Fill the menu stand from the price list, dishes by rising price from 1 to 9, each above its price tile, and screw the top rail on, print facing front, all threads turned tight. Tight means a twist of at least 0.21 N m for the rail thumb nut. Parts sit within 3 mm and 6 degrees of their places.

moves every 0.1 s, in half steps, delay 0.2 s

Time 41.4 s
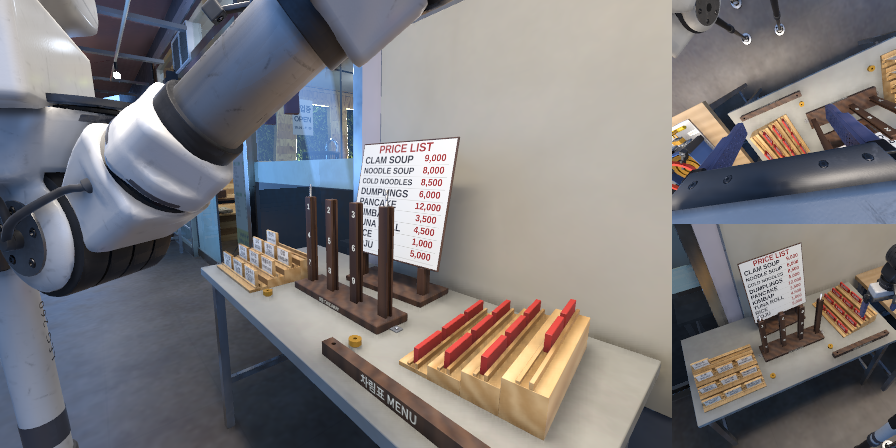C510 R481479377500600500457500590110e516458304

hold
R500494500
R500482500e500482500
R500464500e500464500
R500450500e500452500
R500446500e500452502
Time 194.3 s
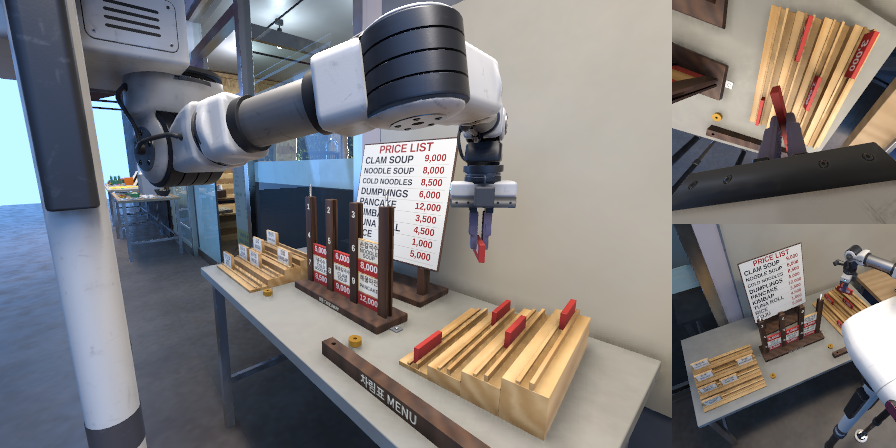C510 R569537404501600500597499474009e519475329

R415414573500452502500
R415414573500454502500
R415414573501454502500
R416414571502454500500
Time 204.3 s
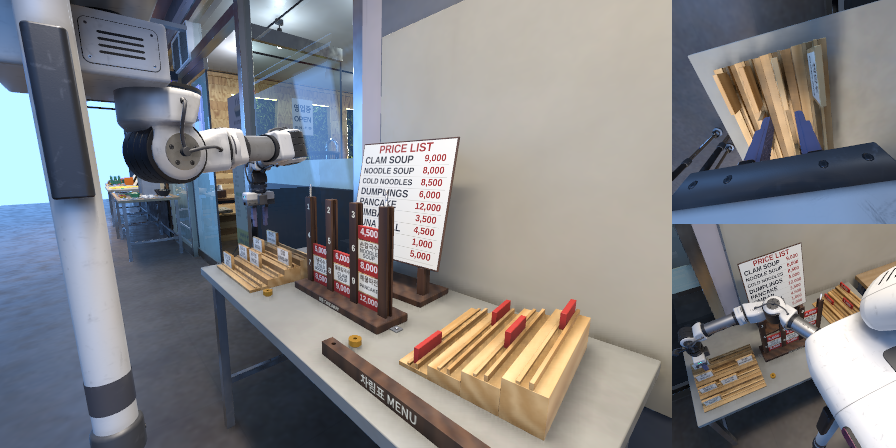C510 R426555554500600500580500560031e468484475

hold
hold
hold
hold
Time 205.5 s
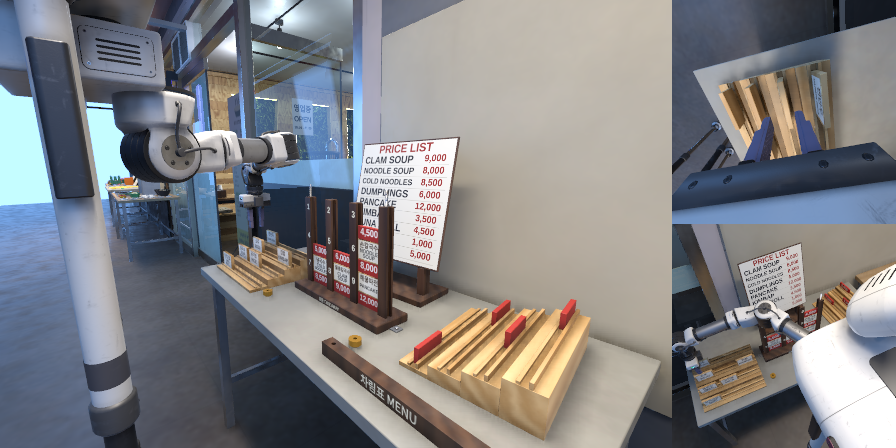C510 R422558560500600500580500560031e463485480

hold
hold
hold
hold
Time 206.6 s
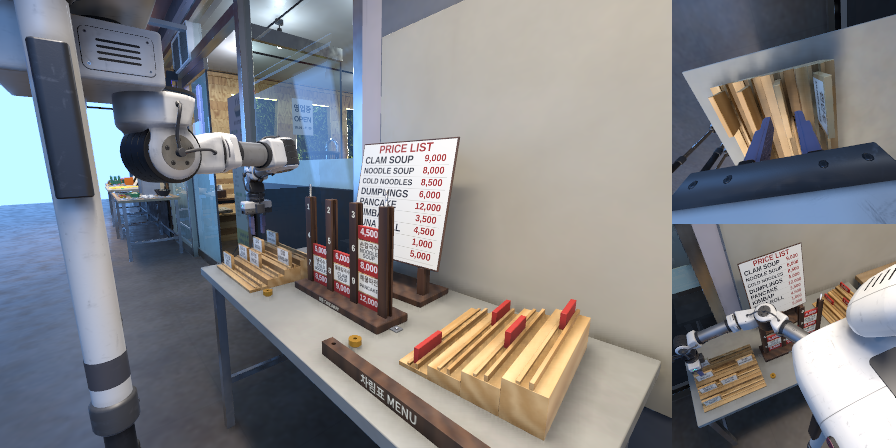C510 R423564560500600500580500560031e463489481

R500534500
R500518500
hold
hold
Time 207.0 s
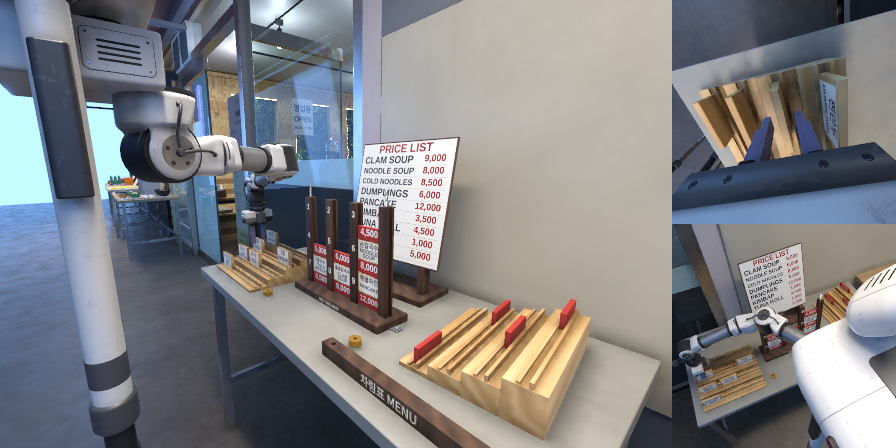C510 R423574560500600500580500560031e462494481

hold
R500498500500500500469
hold
R500500500
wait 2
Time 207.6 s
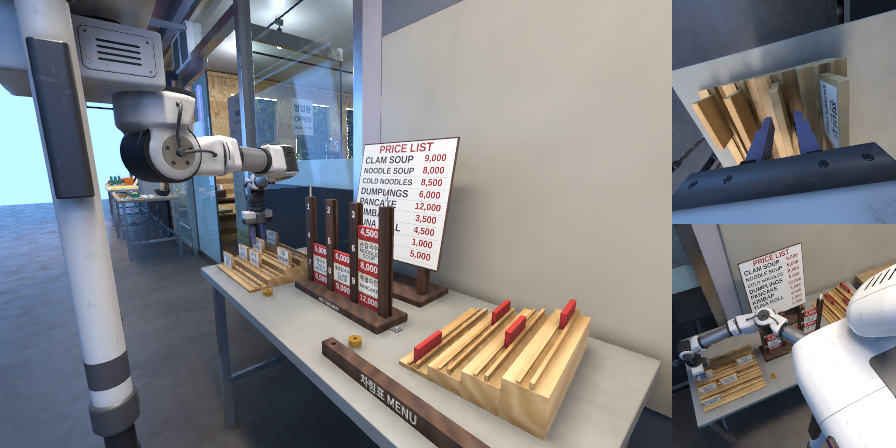C510 R423574560500600500580500560021e462494481

hold
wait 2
R500486500
R501466496
R509440478
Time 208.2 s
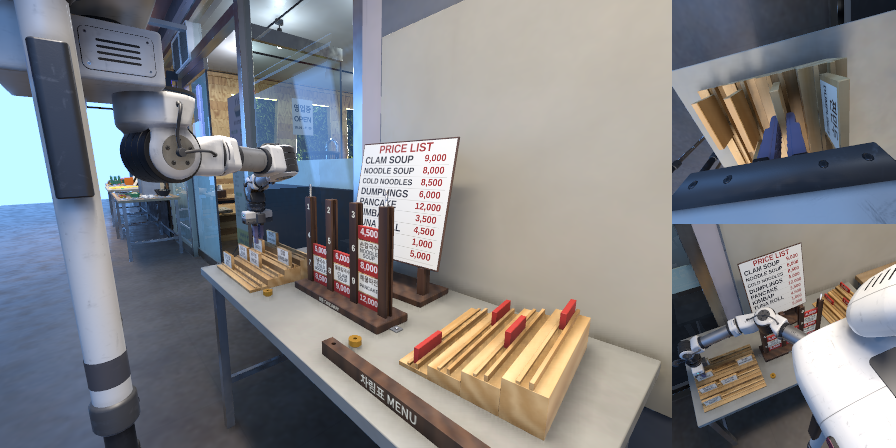C510 R423574560500600500580500560009e462494481

R520424451
R530416423498500500500
R536416408
R540416400
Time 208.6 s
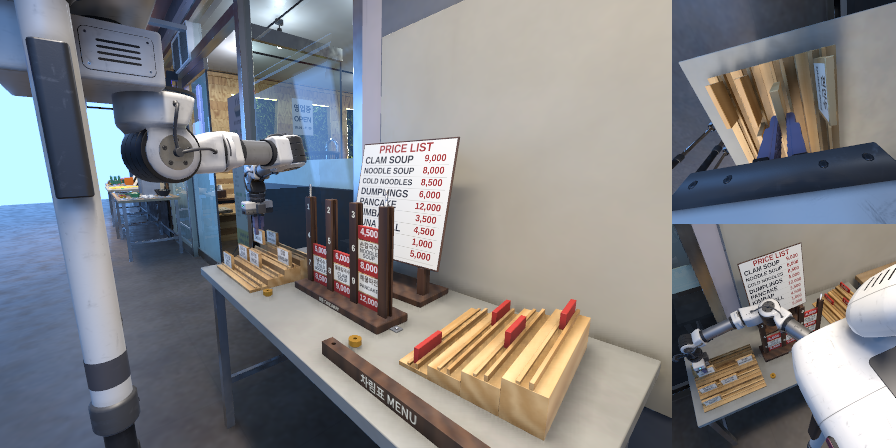C510 R426562554500600501580500560009e468488478

R542416399
R545416402
R549416405
R554416408
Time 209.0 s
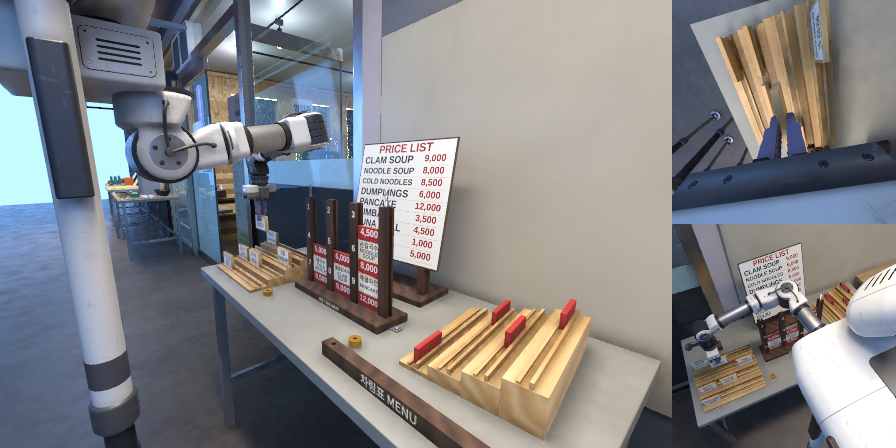C510 R434544535500600501580499560009e484475464

R560414411
R565414416
R570414420
R577414425
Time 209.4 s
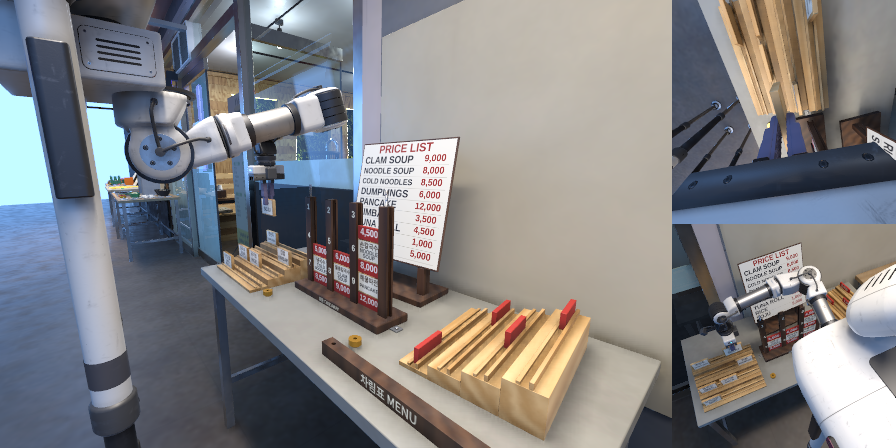C510 R444530519500600501580499560009e496465445

R582414431
R585416436498500500500
R588418438
R593418444
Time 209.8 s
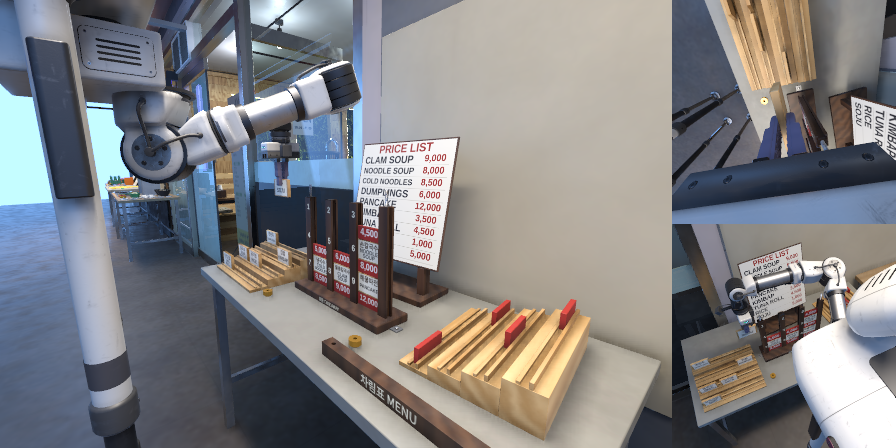C510 R459512504500600501580500560009e502457425

R595422444
R597450445
R593486446
R566542462
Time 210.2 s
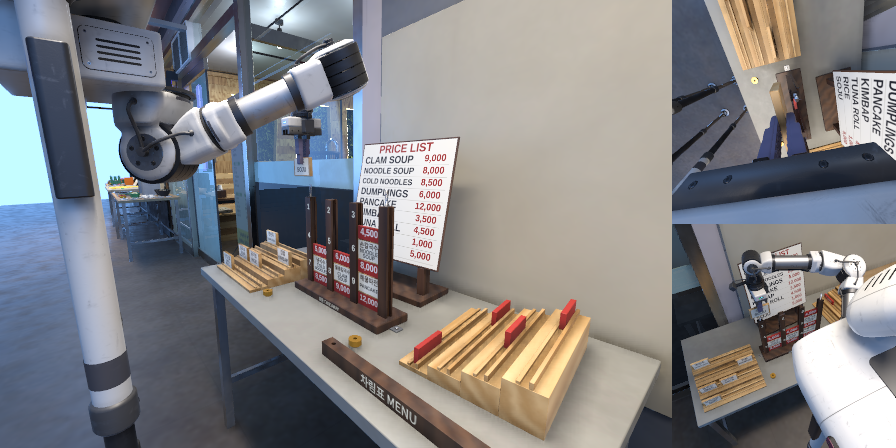C510 R480494491500600501580500560009e504453408

R533582481
R509584496
R502556500
R500526500
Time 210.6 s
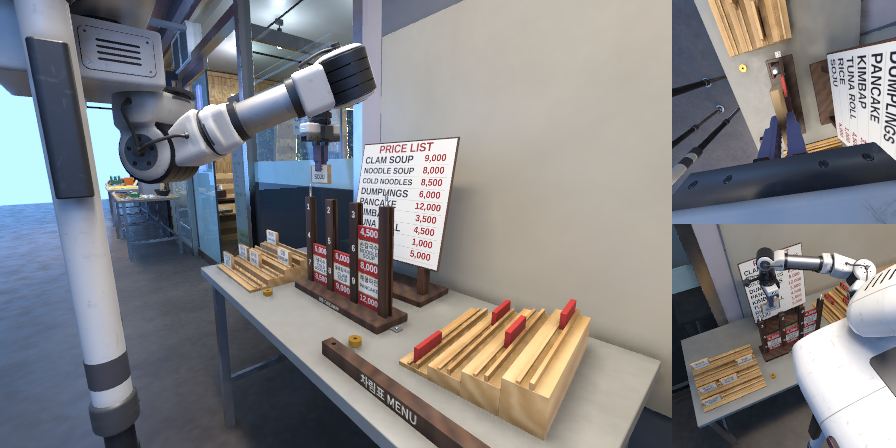C510 R491504485500600500580500560009e506459398

hold
hold
hold
hold
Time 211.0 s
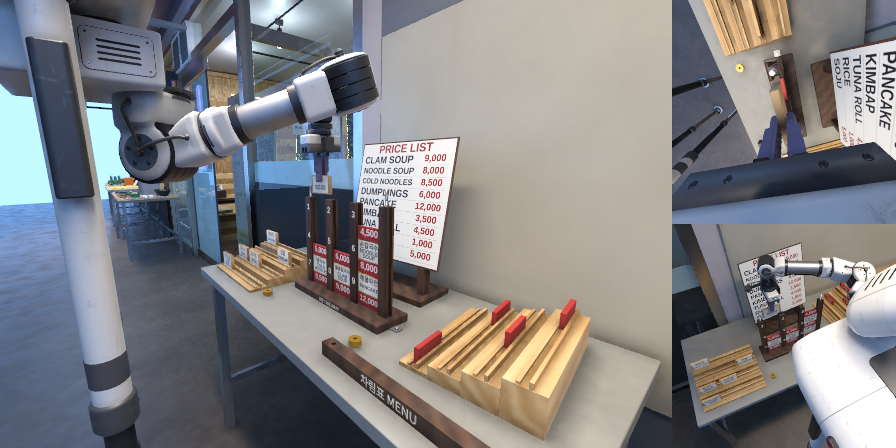C510 R491509485500600500580500560009e507462397

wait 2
R495506505505500505500
R492512508510500509500
R494516507512500509500
R500518502
R503518497
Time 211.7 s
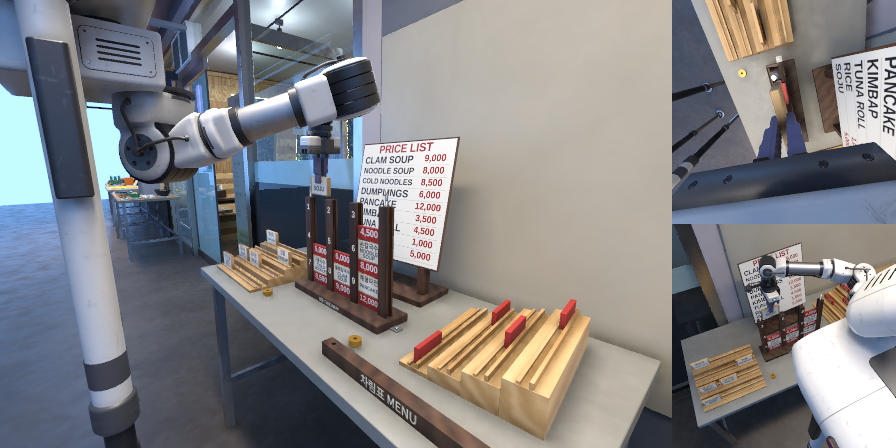C510 R490510486496600505580500560009e508464396

R503518495498500500500
R502526499493500494500
R497538503488500489500
R497560503488500491500
